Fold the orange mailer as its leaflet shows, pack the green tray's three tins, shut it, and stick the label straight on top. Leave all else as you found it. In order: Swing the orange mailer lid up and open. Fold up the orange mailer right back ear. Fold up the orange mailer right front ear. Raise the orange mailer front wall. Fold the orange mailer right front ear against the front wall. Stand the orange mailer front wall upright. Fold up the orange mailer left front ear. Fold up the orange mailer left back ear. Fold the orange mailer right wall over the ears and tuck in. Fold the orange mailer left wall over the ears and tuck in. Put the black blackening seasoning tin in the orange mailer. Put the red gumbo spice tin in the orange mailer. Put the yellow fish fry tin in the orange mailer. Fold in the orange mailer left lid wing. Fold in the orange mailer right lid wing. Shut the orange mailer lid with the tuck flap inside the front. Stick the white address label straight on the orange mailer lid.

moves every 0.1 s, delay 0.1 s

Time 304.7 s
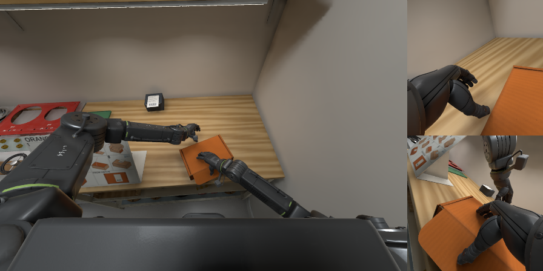C556 R502665314466594506440473575080t511486601i517592602m504595603r490593600l476591583e586620245 L492659355530595508484513402054t514495604i518428605m503429605r490427602l477426591e420577303 E500556

Rm499494502 L502512493
L500510497
Rt500505501m499494501 L500508498
Rt501505501m499493501
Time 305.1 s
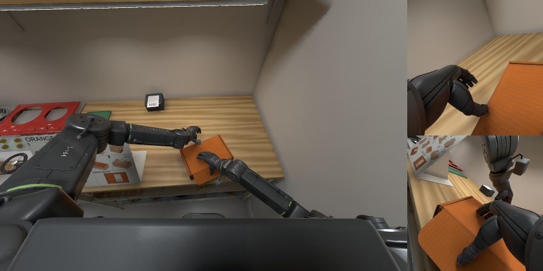C556 R502665314466594507440473575080t511486601i517592602m503594604r489592600l476591583e586620245 L493660354528596509484513402051t514492604i518428605m503429605r490427602l477426591e421578303 E500556

Rr500500501 Lt499501501
hold
Lt498502501
R500501500500500501500t501503501m500493501
R502501495502499503500m500493502r501499500
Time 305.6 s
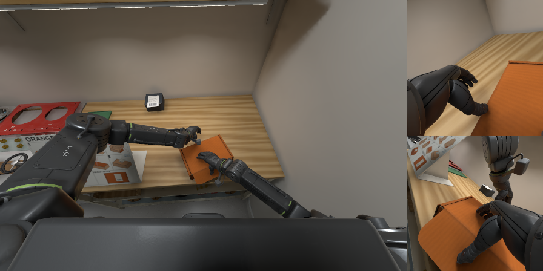C556 R502665314466594507440473575080t512487601i517592602m503594603r489593601l476591583e586620246 L493660354527596508484513402051t513492604i518428605m503429605r490427602l477426591e421578304 E500556

R505500490505498505500t501503501m500493502
R507501485507498506500r501500500
R508503483509499507500r500501500 Lt498502500
R508504484509500508500m500499500
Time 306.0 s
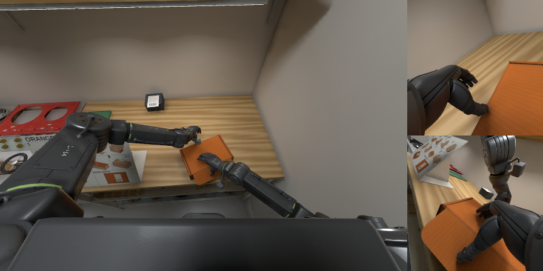C556 R503665310461591512440465572080t513489602i517592602m503587605r490593601l476591583e590618241 L493660354527596508484512402051t514492605i518428605m503429605r490427602l477426591e421578303 E500556

R507506486511500510500m500502499 Lt497503500
R507511489518500516500m500504499
R508515491525500521500m500505499
R508515493527500522500t500499500
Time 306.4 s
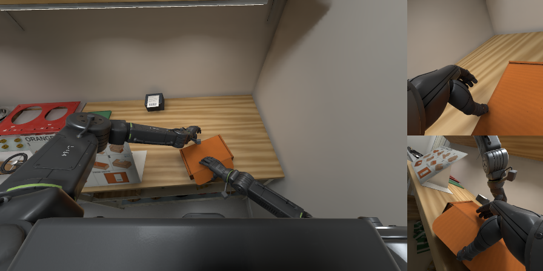C556 R505667307450584524445449566080t513490602i517592602m503590604r490593601l476591583e593616238 L493660354527596508484513402051t513492604i518428605m503429605r490427602l477426591e421578303 E500556

R507512496524500520500t499499500
R503506500517500514500t499499500
R500502502510499509500t499499500 Lt497504500
R498499506
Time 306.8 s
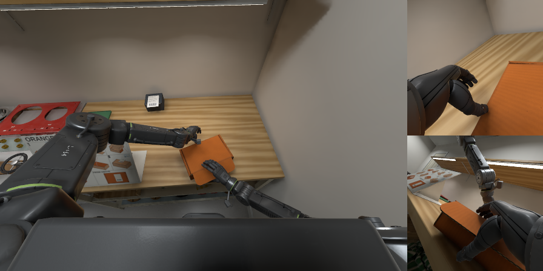C556 R506669307436564543458424550080t513488602i517592602m503593604r490593601l476591583e591617240 L493660354527596508484512402051t513492604i518428605m503429605r490427602l477426591e421578303 E500556

R496496508501500501500 L500507499
R494492511496500497500t500499499
R492488514492500493500 L500506499
R491485517489500490500
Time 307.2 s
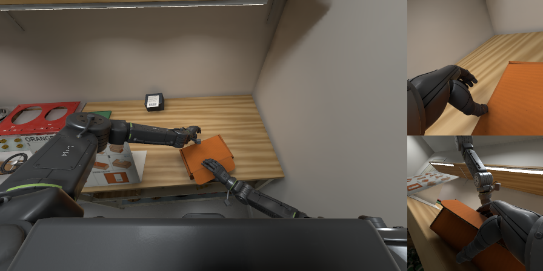C556 R505668309435563543459423549080t513485601i517592602m503594604r490594601l476591583e591617242 L493660355527596508484513402050t512491604i518428605m503429605r490427602l477426591e421578304 E500556

R491484517488500490500t499501500 L500506499t499507501
R492488513490500492500i501498501m500497501 Lt502511501
Rt498501501m500496501r500498500 L501505497t505516501
Rt499504502i500495502r500497501l500496503 Lt507520501
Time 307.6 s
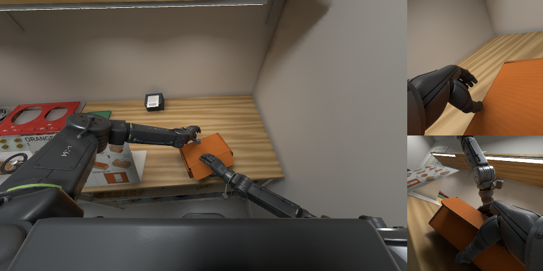C556 R503664313441572536453433557080t514486601i518594602m503595603r490595600l476591583e592617242 L492660355527596509484514402040t506481604i518428605m503429605r490427602l477426591e421578303 E500556

Rt499513503i500492503m500495501 Lt509523500
Rt500517504i499491503m500494501r500498501 Lt510525500
Rt500510502i500493502m500495501r500497501 Lt511527499
Rt499504501i500493502m500494501r500496501 Lt511527498
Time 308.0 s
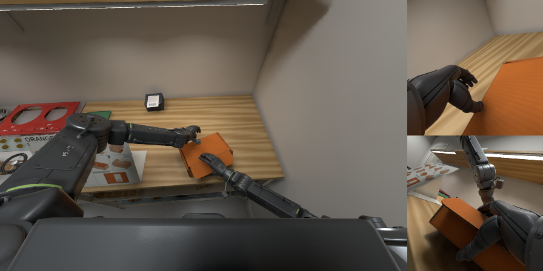C556 R503663313442573535452434558080t514492603i517593602m503595603r490594600l477587586e592617242 L492660355527596509484514402043t508484604i518428605m503429605r490427602l477426591e420578303 E500556

R498501502t499507502i500490503m500492502r500494502 Lt511528497
R499504499t498509502i500489503r500495501 Lt511527497
R501507495t498510502
R502510492t498507502i500491503 L502506495
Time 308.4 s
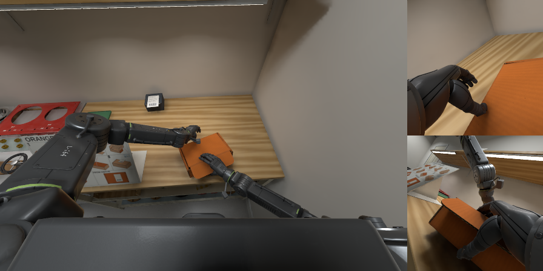C556 R503664312441573536453433558080t514493603i517591603m503593603r489593601l477587586e592617241 L492660355527596509484514402049t513490604i518428605m503429605r490427602l477426591e420578303 E500556

R503512489t498502501i500494502m500496501r500499500 Lt508522496
R504513488t498499500i500496501m501497500 Lt507520496
R505513487t499499500i500497501r501500500 L501506496t505516496
R505509486t499497499i500497501m500497501 Lt503510497
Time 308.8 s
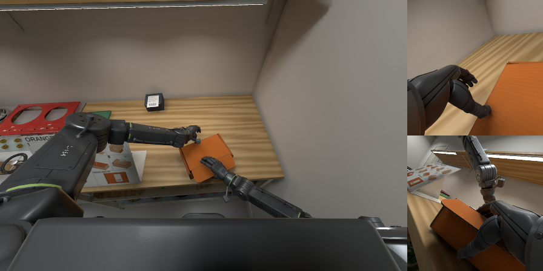C556 R505667308441573536453433558080t514492603i518592602m503595603r490594600l477587586e592616238 L493660355527596509483513402058t519499604i518428605m503429605r490427602l477426591e420578303 E500556

R505504485i500498501r500499500 L500504498500499499500t500505498
R502498489494499495500t499497499 L496499503497499494500t498502499
R500494493489499491500t499503501i500497501r499500500 L493495508494499488500
R499492497486499488500t500498499i500501499m500499500r500499501l500504498 L489499513489499481500t496500500
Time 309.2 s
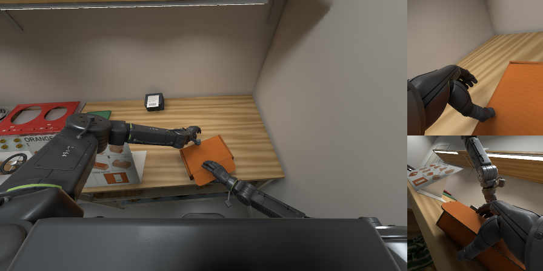C556 R507668304444577531450439561080t513489602i517590603m503593604r490593600l477587586e594615235 L492660354532595505485511402063t520504601i518428605m503429605r490427602l477426591e419578301 E500556

R498491498485499487500i500502499 L487508516485500475500t494492502
R497491500484500486500t500497499r500499501 L487520514481500471500t494490503
R497491501484500486500i500501500 L489527511481499472500t496491502
R497491501484500486500 L493521506486499479500
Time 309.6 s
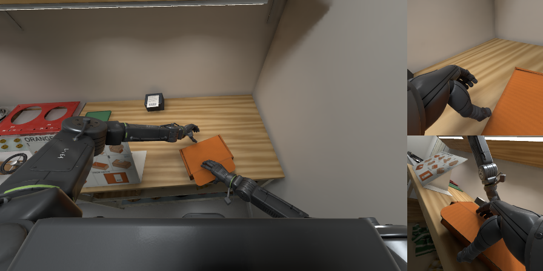C556 R506666303455587519442456569080t513487601i518592602m503593603r490593601l476590584e593616234 L490664359554584491486498401056t514497604i518428605m503429605r490427602l477426591e420582300 E500556

R498492501485500487500e488508507
R499494500489500491500m500499501
R499496499
hold
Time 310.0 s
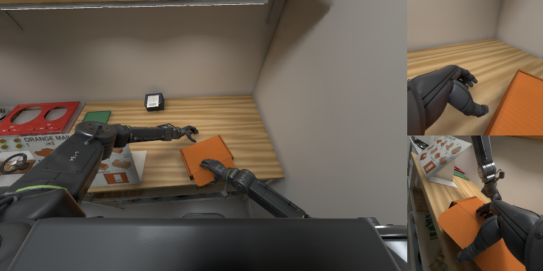C556 R506664303466594505438474574080t513487602i518592603m503593604r490593601l476591584e590618235 L489667359565574484486491401052t513494604i518428605m503429605r490427602l477426591e422584300 E500556

hold
hold
Rm501498500
R500502499504500503500 L501499497
R501506499511499508500 L503497492
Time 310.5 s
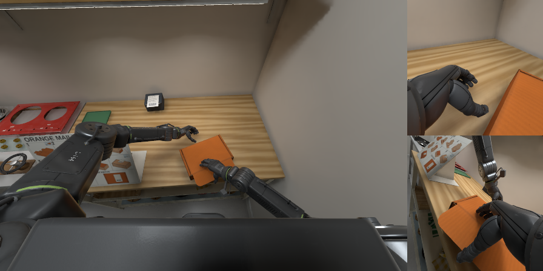C556 R506663303467594504438475574080t513487602i518592603m504592604r490593601l476591584e590618235 L489667359565574484486491401052t513493604i518428605m503429605r490427602l477426591e422584300 E500556

R502507499513499511500 L504495489
R501506500510500509500 L504495489
R501502502508500507500 L503497492
R500500502508500506500m499499500 L502499494
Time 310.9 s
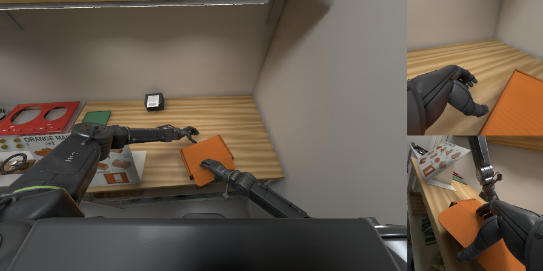C556 R506665304458590514441461570080t513487602i518592603m504592604r490593601l476591584e593617234 L490666357565574484486491401052t513493604i518428605m503429605r490427602l477426591e420584299 E500556

R500499502509500507500m499500500
R501498502510500509500
R500497503511500510500 L501500498
R500497504512500510500
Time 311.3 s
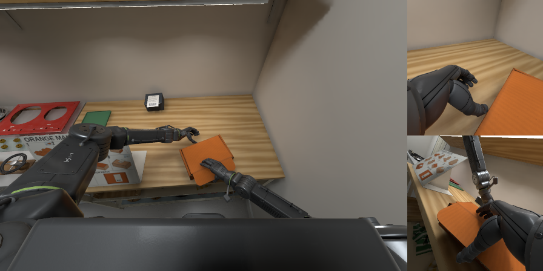C556 R506664305451584523444449566080t513486601i518592603m503592604r490593601l476591584e595615235 L491666356565574484486491401051t513492604i518428605m503429605r490427602l477426591e419584299 E500556

R498496507511500509500m500501500 Lt500502501
R497497510509500508500
R495497513507500506500t498501501
R493497516505500504500t497501501 Lt501504500
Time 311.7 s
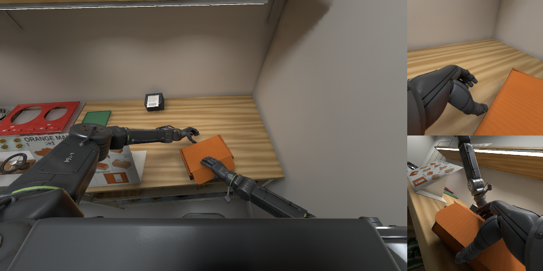C556 R505663308443576532450437559080t515485601i518592603m503593604r490593601l476591584e595615239 L490666356565574484486491401049t512490605i518428605m503429605r490427602l477426591e419584299 E500556

R493496515503500503500t496503501
Rt496507502 Lt501506500
Rt496508502 Lt501507499
Rt496507502 Lt502508499
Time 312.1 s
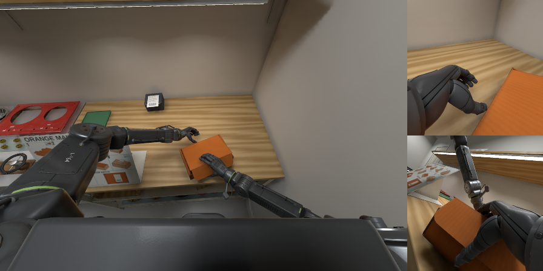C556 R504662312441573535452434557080t514484601i518592603m503593604r490593601l476591584e594616242 L490666356565574484486491401048t512489605i518428605m503429605r490427602l477426591e420584299 E500556

Lt502509499
Rt497505502 Lt502509500
Lt502509500
R499500500t497506501 Lt502509500
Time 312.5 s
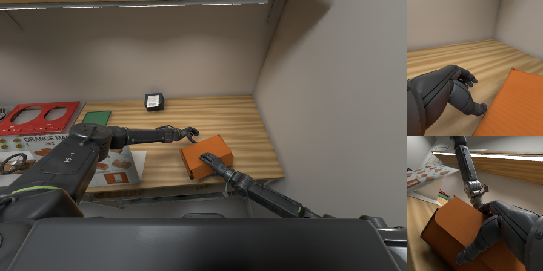C556 R503662312441573535452433557080t512486602i518592603m503593604r490593601l476591584e593616242 L490666356565574484486491401050t512491604i518428605m503429605r490427602l477426591e420584299 E500556

Rt498506501 Lt503509500
R499499500 Lt503509500
R499496502t498503501 Lt503509500
R498494505500499500500
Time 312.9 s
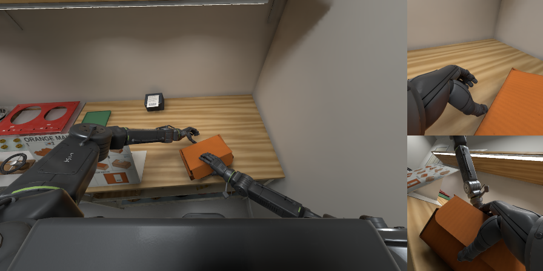C556 R503662312441573535452433557080t512490602i518592603m503593604r490593601l476591584e594616242 L490666356565574484486491401051t512492605i518428605m503429605r490427602l477426591e420584298 E500556

R496492508497498499500t498501500
R495491510493498497500t499502501 Lt504508499
R494490511489499493500
R494491509486499491500t499502501
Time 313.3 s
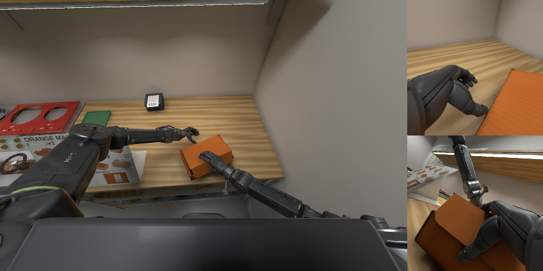C556 R502660314442575531450437559080t512487602i518592603m503593604r490593601l476591584e594615245 L490666356565574484486491401053t512494604i518428605m503429605r490427602l477426591e419584299 E500556

R494491508484499489500 Lt504507500
R494492507484499489500
R494492507484499490500m500499500 Lt505508500
R494493507485499490500t499507502
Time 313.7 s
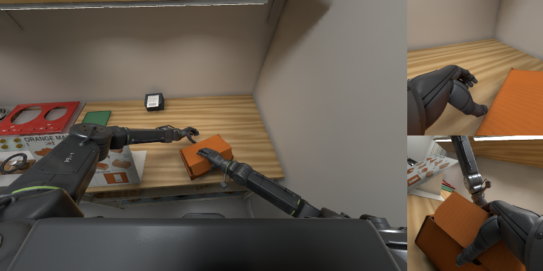C556 R501658317451585518444453568080t512484601i518593602m503594603r490593601l476590584e592616247 L490666356565574484486491401051t511493605i518428605m503429605r490427602l477426591e419584299 E500556

R493493509484499489500 L502500498500499500500t506508499
R493494510484499489500t499508502i500498501m500497501
R495497508487500491500t499508502
Rt499508502m499495501
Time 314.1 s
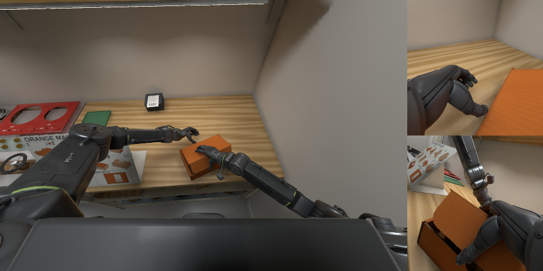C556 R500656319461592502439472574080t513485601i518594602m504595603r490594600l476590584e588616254 L490666356565574484486491401052t512493604i518428605m503429605r490427602l477426591e420584299 E500556

Ri500497501 Lt506508500
Rt499507502m499495502r500497501 L502499497
R500501499i500496501m499495502
Rt499507502m499494502 Lt506506499
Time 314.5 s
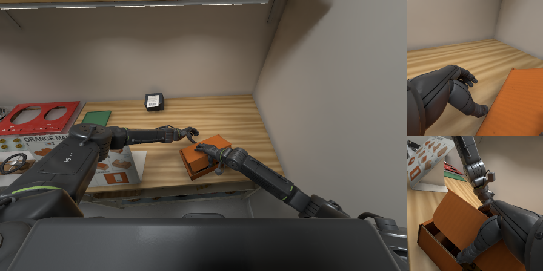C556 R500655320463593500439475575080t513487601i518593602m504595603r490594600l476590584e588616255 L490666356565574484486491401052t512493604i518428605m503429605r490427602l477426591e420585298 E500556

Rm499494502
Rm499494502
Rm499494502 Lt505505500
Ri499497502r499498501
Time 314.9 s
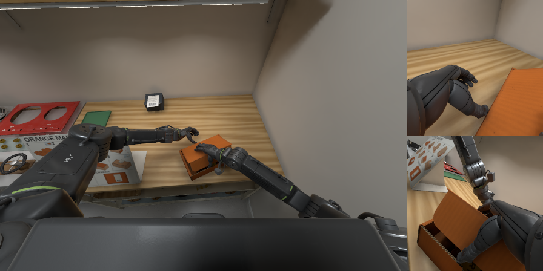C556 R499655320463593500439475575080t512487602i518592602m504594603r490593601l476590584e588616255 L490666356565574485487491401052t513494604i518428605m503429605r490427602l477426591e419585298 E500556

Rt500506502m499493502 Lt505504500
R501502499498499499500t500509503i499495502m499494502l500496503 Lt505504500
R502500499497498500500t501519503i500490502m500493501r500497501 Lt505503500
R503498499495498501500t500512503i500495501m500496501r500498501 Lt504503500
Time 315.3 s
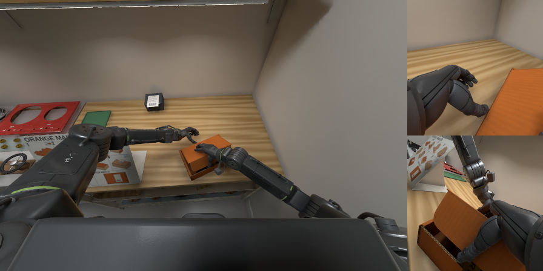C556 R499655320462593500439475575080t512488602i518591603m504593604r489592601l476588585e588616255 L490666356565574484487491401052t514493604i518428605m503429605r490427602l477426591e419585298 E500556

R502497500495498500500t500503501i500499500
R501496501496499499500t499501501i500498501m500495501l500498501 Lt501503500
R501497501499499498500t498503501r500499500 Lt500503500
R501498500501499499500m500497501l500498501
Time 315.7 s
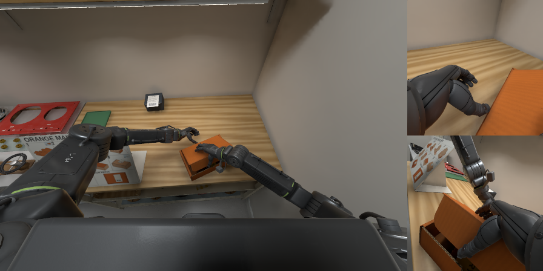C556 R500654320462592495437478575080t514491604i518588604m504590605r489591602l476585587e589615257 L491666356565574484487491401052t516493604i518428605m503429605r490427602l477426591e419585298 E500556

R502501497506499500500t497508502i500497501m500497501l500498501 Lt499502500
R504504493510500502500t496511502i500494502m500493501r500498501l500496502 Lt498502500
R506507490514500504500t495510502
R506509488516500505500 Lt498502500
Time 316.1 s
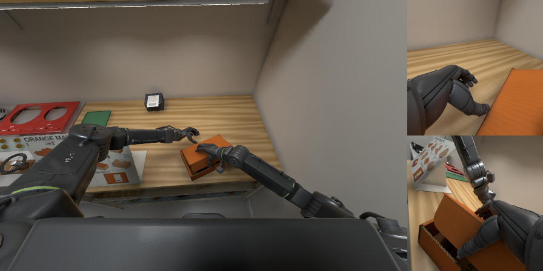C556 R501655319462592501437473573080t513494605i518586605m504587605r489589602l476582589e590615254 L491666356565574484487491401052t515493604i518428605m503429605r490427602l477426591e419585298 E500556

R505507490513500504500 Lt498502500
R503504493t498505501
Ri500497501
Lt499501500
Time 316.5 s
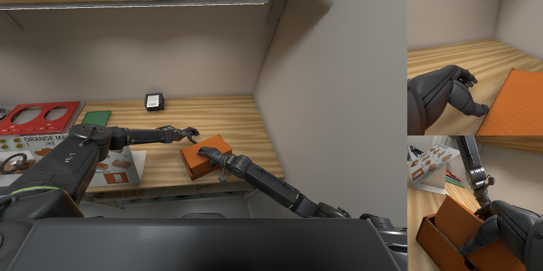C556 R502657317458590513439461569075t512496605i518584606m504585606r489588603l476581589e591616249 L491666356565574484487491401052t513493604i518428605m503429605r490427602l477426591e419585298 E500556

Rr500501500
Rm500498500
R500501498499499499500 Lt500499500
R501503497496499496500
R501504497493499493500
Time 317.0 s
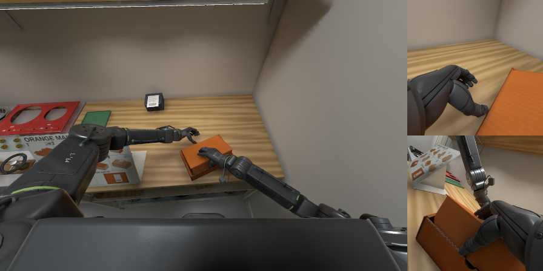C556 R502657317458590513438461569075t512497605i518583606m504584605r489589603l476581589e592616249 L491666356565574484487491401052t512494604i518428605m503429605r490427602l477426591e419585298 E500556

R501502496490499491500
R501501497487499489500t500502500i500497500m500498500
R501501496485499486500
R501502496485500486500t502502500i500499500
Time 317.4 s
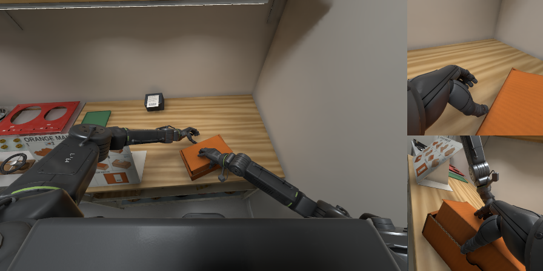C556 R503658316467594502435476572069t511501606i518581606m504584605r489589603l476581589e590616253 L491666356565574484487491401052t512493604i518428605m503429605r490427602l477426591e419585298 E500556

R501504496487500487500t502493499i500504499m500501500r500496499l500504498
R500506497489500490500
R501508497492500492500
R500510497494500494500m499497502r500499500
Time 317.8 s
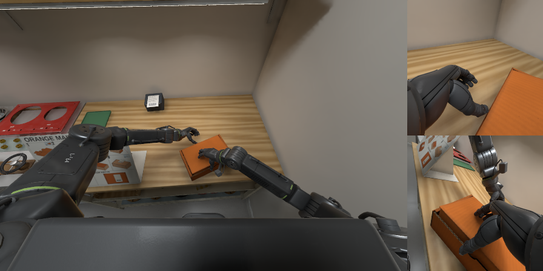C556 R503659315479597489433494574078t513495605i518584605m504588604r490586602l476584588e587616258 L491666356565574485487491401052t512493604i518428605m503429605r490427602l477426591e419585298 E500556

R500512498m499495502
R500513498m499494503
Rm498493503r500497501
Rm498492504r499497501
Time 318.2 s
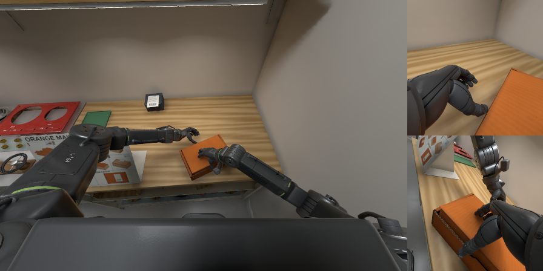C556 R503659316481598489433496574080t513494605i518585605m504589603r490587601l476585588e587616259 L490666356565574485487491401051t512492604i518428605m503429605r490427602l477426591e419585299 E500556

Rm498491504r499496502
Rm498491504 L500500500t501501500
Rm498490504
R501512498495500498500r499496501 Lt501502501
R504508500500502502500m497490504 L499500500500498500500
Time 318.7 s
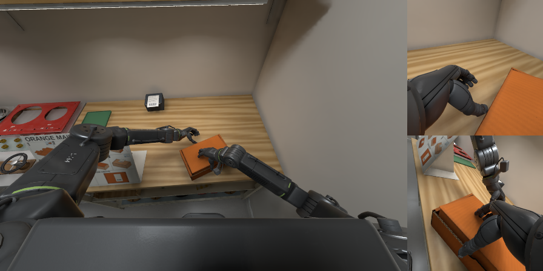C556 R503658316481598490433494574079t513494605i518585605m504587604r490586602l476585588e587616259 L491666356565574485487491401051t512492604i518428605m503429605r490427602l477426591e420585299 E500556

R508504503506505507500m497489504 L499500500500496500500
R512503506511505511500
R514503508514504513500
R512502508516502514500m497491501r500502499 L502499498
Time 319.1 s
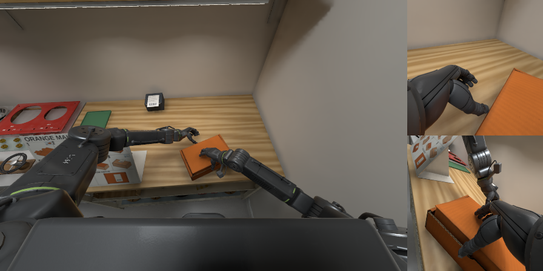C556 R506659317470595501437479575076t513494605i518585605m502581608r489582603l476585588e591616252 L491666356566574486490491401052t513493605i518428605m503429605r490427602l477426591e419586297 E500556

R509500507517501515500m499495500 L502499497t500500499
R504498505515501512500m500499499 L501499496t500500499
R501497504511500508500m501506498 L501499495
R499495503506500505500m502508498
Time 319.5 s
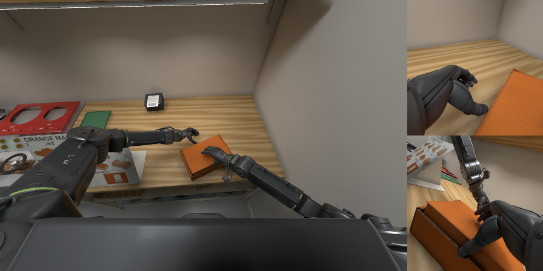C556 R507659320457589517442459571077t514492604i518585605m502578607r489584602l476585588e594615248 L491666355566574487490491401050t512491604i518428605m503429605r490427602l477426591e418586297 E500556

R499494502 Lt500503500
R499493501t498504501m501503499
R500492500t497506501 Lt501505500
R500494493500500499500t497507501 L500500500t501506500
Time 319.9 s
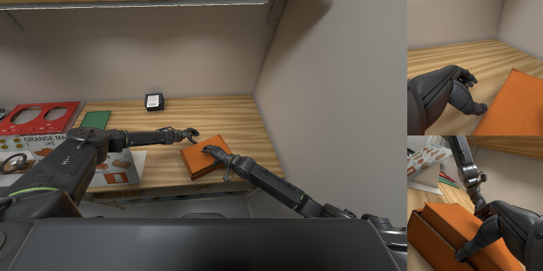C556 R507657320455588518443456570080t514490603i518585605m503584605r489585602l476585588e594614248 L491666355566574487490491401049t512490604i518428605m503429605r490427602l477426591e418586297 E500556

R499498486499500499500t496508502 L499500501
R496505482500500500500 Lt501506500
R493510483503500502500t499505501 L499499500t501505500
R492513487506500504500t501500500 L499499500
